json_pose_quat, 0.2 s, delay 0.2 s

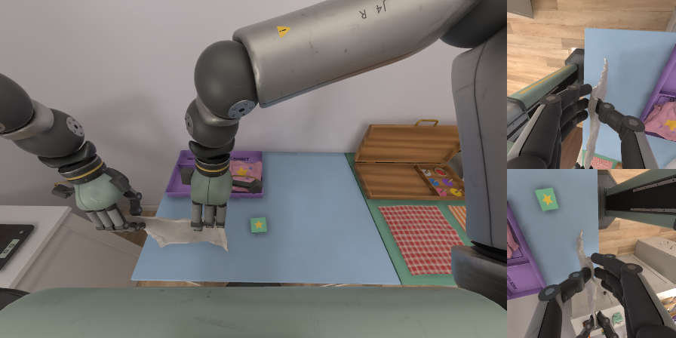R 289 97 1072, -22 15 -96, -97 0 23, 0, tips 0 -8 144, 23 8 147, 0 10 145, -23 21 147. L 287 292 1051, -23 -14 -96, 97 -3 -23, 1, tips 0 9 144, 23 -8 147, 0 -10 145, -23 -11 147. Base. Head 0 52. Camera 129 2 1451, 62 0 -79, 0 -100 0
{"right": {"position": [0.289, 0.097, 1.072], "rotation": [0.028, 0.694, -0.707, -0.133], "gripper": 0.000, "thumb": [0.000, -0.008, 0.144], "index": [0.023, 0.008, 0.147], "middle": [0.000, 0.010, 0.145], "ring": [-0.023, 0.021, 0.147]}, "left": {"position": [0.287, 0.292, 1.051], "rotation": [0.033, -0.705, -0.696, 0.131], "gripper": 0.001, "thumb": [0.000, 0.009, 0.144], "index": [0.023, -0.008, 0.147], "middle": [0.000, -0.010, 0.145], "ring": [-0.023, -0.011, 0.147]}, "base": [0.000, 0.000, 0.000], "head": [-0.002, 0.901]}

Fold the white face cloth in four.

{"right": {"position": [0.289, 0.097, 1.071], "thumb": [0.000, -0.003, 0.142], "index": [0.023, 0.009, 0.147], "middle": [0.000, -0.001, 0.140], "ring": [-0.023, 0.022, 0.147]}, "left": {"gripper": 0.000, "thumb": [0.000, 0.002, 0.142], "middle": [0.000, 0.001, 0.141], "ring": [-0.023, -0.012, 0.147]}}
